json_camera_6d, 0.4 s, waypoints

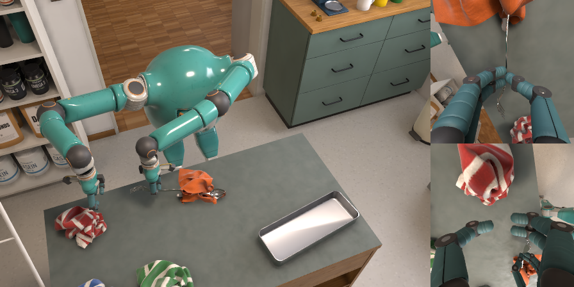R -403 191 1312, 1 65 76, -7 -76 65, 26, tips 0 -22 130, 12 21 131, -12 21 130. L -221 165 1416, 1 65 76, 5 76 -65, 0, tips 0 13 145, 12 -1 146, -12 0 145. Base. Camera 2101, -1 -66 -76
{"right": {"position": [-0.403, 0.191, 1.312], "rotation": [-0.997, 0.063, -0.041, -0.074, -0.759, 0.647], "gripper": 0.026, "thumb": [0.000, -0.022, 0.130], "index": [0.012, 0.021, 0.131], "middle": [-0.012, 0.021, 0.130]}, "left": {"position": [-0.221, 0.165, 1.416], "rotation": [0.998, -0.046, 0.030, 0.054, 0.758, -0.649], "gripper": 0.000, "thumb": [0.000, 0.013, 0.145], "index": [0.012, -0.001, 0.146], "middle": [-0.012, 0.000, 0.145]}, "base": [0.000, 0.000, 0.000]}

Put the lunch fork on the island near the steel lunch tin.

{"right": {"position": [-0.411, 0.192, 1.309], "rotation": [-0.997, 0.062, -0.040, -0.073, -0.759, 0.647], "gripper": 0.026, "thumb": [0.000, -0.022, 0.130], "index": [0.012, 0.021, 0.131], "middle": [-0.012, 0.021, 0.131]}, "left": {"position": [-0.232, 0.168, 1.416], "rotation": [0.999, -0.045, 0.031, 0.054, 0.758, -0.650], "gripper": 0.000, "thumb": [0.000, -0.009, 0.134], "index": [0.012, 0.019, 0.134], "middle": [-0.012, 0.017, 0.135]}, "base": [0.000, 0.000, 0.000]}
